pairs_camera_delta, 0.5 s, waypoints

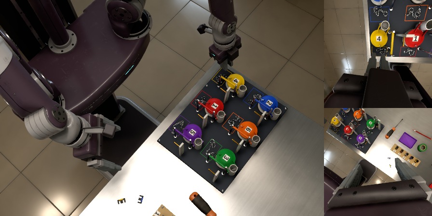R -121 100 859, 49 34 80, 7 90 -43, 94. L 220 -150 1168, 21 44 87, -77 62 -12, 14. Base. Camera 1121, -6 -40 -92

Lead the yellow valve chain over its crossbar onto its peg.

R: position x=-4 y=+4 z=+0 rotation rx=+0.1 ry=+0.4 rz=+1.0 | L: position x=-6 y=+4 z=+26 rotation rx=-3.7 ry=+3.1 rz=-10.6
